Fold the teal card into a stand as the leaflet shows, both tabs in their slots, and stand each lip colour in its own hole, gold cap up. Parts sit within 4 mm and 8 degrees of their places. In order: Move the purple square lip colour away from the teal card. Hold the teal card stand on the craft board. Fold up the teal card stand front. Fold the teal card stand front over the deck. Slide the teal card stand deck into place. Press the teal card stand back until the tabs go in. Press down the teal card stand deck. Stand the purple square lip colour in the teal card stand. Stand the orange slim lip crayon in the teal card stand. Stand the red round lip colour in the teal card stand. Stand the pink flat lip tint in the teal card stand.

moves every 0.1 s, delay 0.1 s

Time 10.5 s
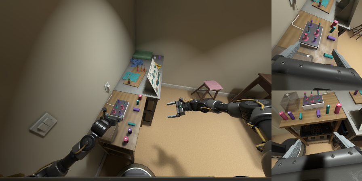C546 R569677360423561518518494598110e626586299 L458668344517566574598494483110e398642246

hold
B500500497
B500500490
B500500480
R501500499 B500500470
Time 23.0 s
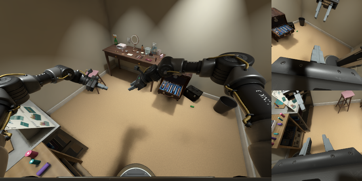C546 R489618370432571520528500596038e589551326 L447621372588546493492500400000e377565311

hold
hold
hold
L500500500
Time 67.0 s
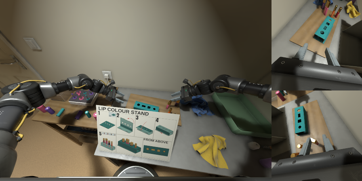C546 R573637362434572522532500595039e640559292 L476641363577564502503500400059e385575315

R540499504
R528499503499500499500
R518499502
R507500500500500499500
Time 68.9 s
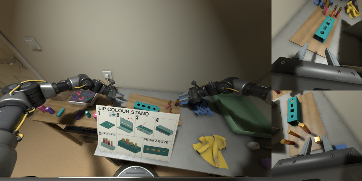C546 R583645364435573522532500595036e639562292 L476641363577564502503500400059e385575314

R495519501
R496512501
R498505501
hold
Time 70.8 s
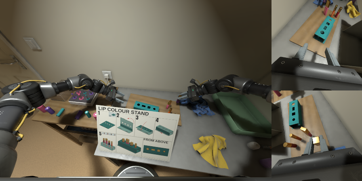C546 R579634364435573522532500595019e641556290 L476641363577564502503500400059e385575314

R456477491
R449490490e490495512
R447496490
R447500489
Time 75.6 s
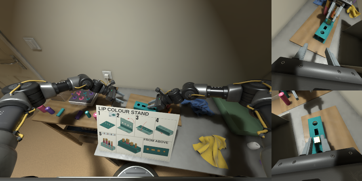C546 R524643352435573522532500595027e621565309 L476641363577564502503500400059e385575314

R530476492500509499503
R537489490499513500500
R540499489499516500504
R541503489500517500500
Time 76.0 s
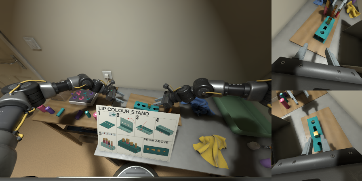C546 R537635348440573531546500589031e634562299 L476641363577564502503500400059e385575315

R540502489500518499500
R540502489499517499500
R538502489499516499500e521496471
R533502491500514500500
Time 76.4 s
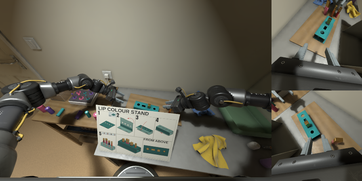C546 R555636343450574545567500575031e644562285 L476641363577564502503500400059e385575314

R525501494500511500500
R516501496500507500500
R508500498500504499500
R503500499
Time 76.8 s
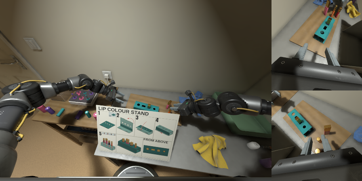C546 R564636341457574551576500564031e647562279 L476641363577564502503500400059e385575315

hold
hold
R499506501
R497512503
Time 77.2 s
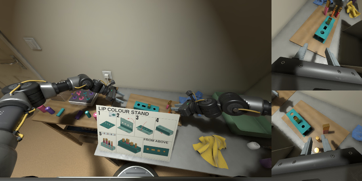C546 R564637341458574552577500564031e647563279 L476641363577564502503500400059e385575314

R495522505
R494528507
R495525506
R496517504
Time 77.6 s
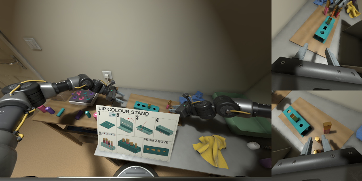C546 R562646343458575551577500564031e644569283 L476641363577564502503500400059e385575314

R498508502
hold
hold
R500499499500500500480
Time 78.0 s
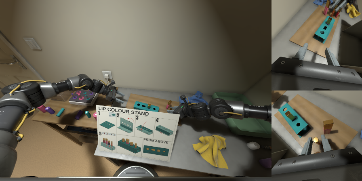C546 R561649344458574552577500564031e644570284 L476641363577564502503500400059e385575314

hold
hold
R500500500
hold
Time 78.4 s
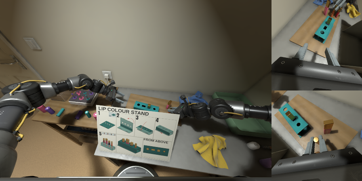C546 R561649344458574552577500564015e644570284 L476641363577564502503500400059e385575314

hold
R500499500500500500496
R500495500
R500489500500499500500
R499478500
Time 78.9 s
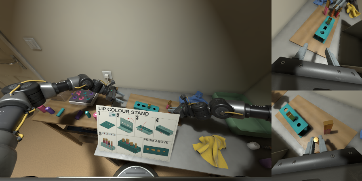C546 R561647344457574551577500564015e644569283 L476641363577564502503500400059e385575314

R495469501500498500500e501480503
R481469504500496500500e494480515
R466475507500494500500e483485528
R456486509499493500500
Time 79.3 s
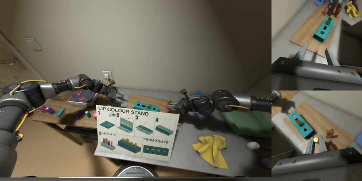C546 R554635345454574549573500568015e641562290 L476641363577564502503500400059e385575315

R452495510499493500500
R455500510500493500500
R463502507500494500500
R477505504500496500500
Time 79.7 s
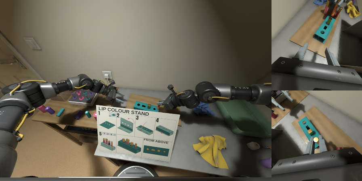C546 R536634349450575544566500575015e629562303 L477641363577564502503500400059e385575314

R490507501501498500500
R497505500
R500502500
hold
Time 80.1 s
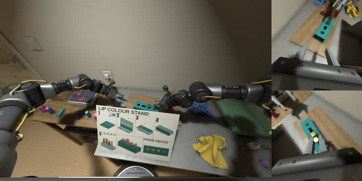C546 R533637350449574543565499576015e627564305 L476641363577564502503500400059e385575314

hold
R500502499
R501504499499500500500
R501506499
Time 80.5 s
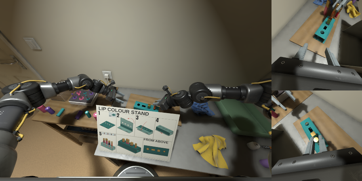C546 R533638349449575543565500576015e627565305 L476641363577564502503500400059e385575314

R500507500
R500511500e500506500
R500515500e500508500
R500519499e499513499
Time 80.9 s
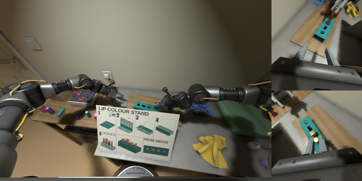C546 R533642350449575543565500576015e626567305 L476641363577564502503500400059e385575314

R500520500e498512500
R500515500
R500509500
R500504500
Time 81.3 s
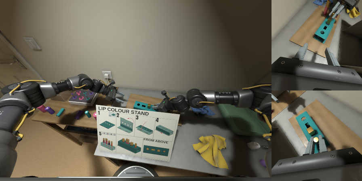C546 R533648349449575543565500576015e626571305 L476641363577564502503500400059e385575314

hold
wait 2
R500501499500500500510
R500501499500500500508
hold
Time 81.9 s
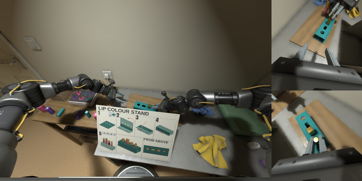C546 R533648350449574543565500576015e626571305 L476641363577564502503500400059e385575314

R500501500
R500498500
R501493499
R502484498
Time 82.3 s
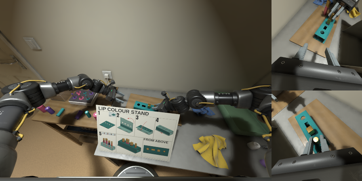C546 R533648349449575543565500576023e626571305 L476641363577564502503500400059e385575314

R504475496
R512471492500500500505
R523474486
R533483481500500500512
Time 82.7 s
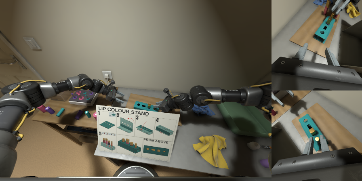C546 R537638347449575543565500576024e632564300 L477641363577564502503500400059e385575314

R541493478
R544500478
R543503478e531497454
R540503479e528497454
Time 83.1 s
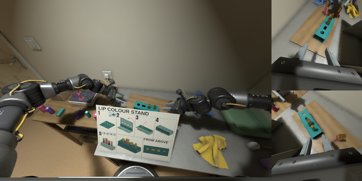C546 R554635338449574544565500576035e646562282 L476641363577564502503500400059e385575314

R535502482e522496459
R527501486500500500503
R518500491
R509501495
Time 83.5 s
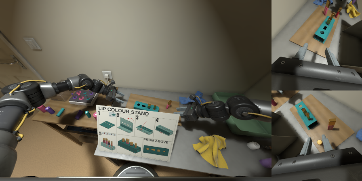C546 R568636331449574544565500576038e652561268 L476641363577564502503500400059e385575315

R503501499
hold
hold
hold
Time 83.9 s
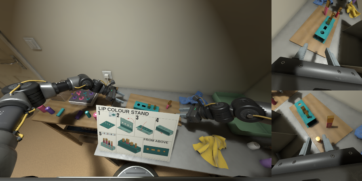C546 R569636330449574543565500576038e653561267 L476641363577564502503500400059e385575314

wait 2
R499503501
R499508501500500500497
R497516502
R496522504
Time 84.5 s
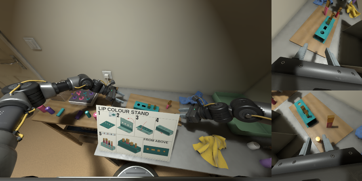C546 R569638330449574543565500576038e653562268 L476641363577564502503500400059e385575315

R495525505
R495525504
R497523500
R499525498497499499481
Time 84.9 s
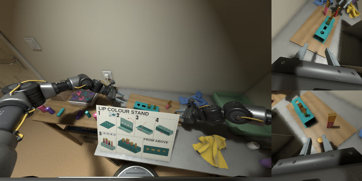C546 R567645334449572546565498576035e651567273 L477641363577564502503500400059e386575315

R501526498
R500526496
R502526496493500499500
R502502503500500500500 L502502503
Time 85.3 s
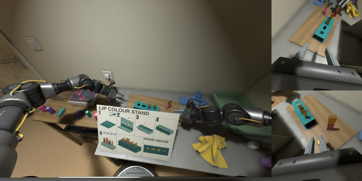C546 R566645335448571548564496576017e651567273 L477641363577564502503500400059e386575316

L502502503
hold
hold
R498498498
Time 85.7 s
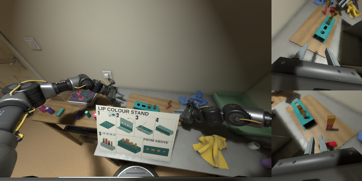C546 R566645335448570548564496576016e650567271 L476641363577564502503500400059e384575314

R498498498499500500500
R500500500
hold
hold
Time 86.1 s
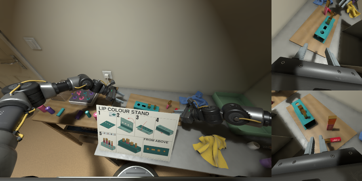C546 R566645335448571547565497576016e650567272 L476641363577564502503500400059e385575314

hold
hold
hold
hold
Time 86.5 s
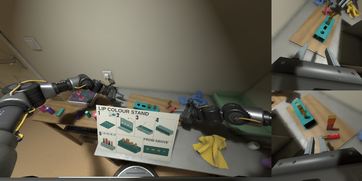C546 R566645335448571547564496576016e650567272 L476641363577564502503500400059e385575315

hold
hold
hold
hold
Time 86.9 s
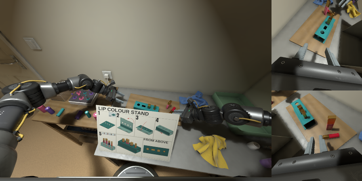C546 R566645335448571547564497576016e650567272 L476641363577564502503500400059e385575314

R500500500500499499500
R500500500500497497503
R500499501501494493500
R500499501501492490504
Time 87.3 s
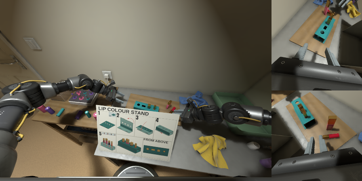C546 R566645335449573546561493579019e650566273 L476641363577564502503500400059e385575314

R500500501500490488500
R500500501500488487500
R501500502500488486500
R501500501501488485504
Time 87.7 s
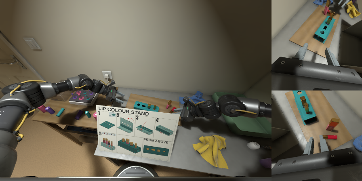C546 R566645335457581538545483588020e647563280 L476641363577564502503500400059e385575314

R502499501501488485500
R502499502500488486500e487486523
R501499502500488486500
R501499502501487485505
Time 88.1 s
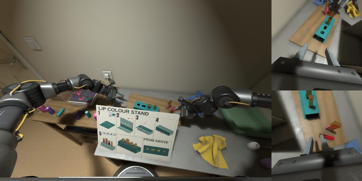C546 R567644336468589532524475594024e641558290 L476641363577564502503500400059e385575314

R501498502501488485500
R502498502500488486500
R502498503500488486500
R502499503501488485504
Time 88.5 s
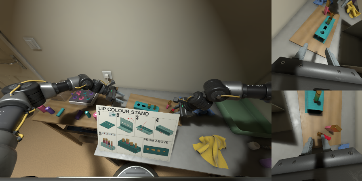C546 R568644337481594529501471596029e634554299 L476641363577564502503500400059e385575314

R502500503501488485500
R501499503500488486500
R502500504500488486500
R502500504501488486500
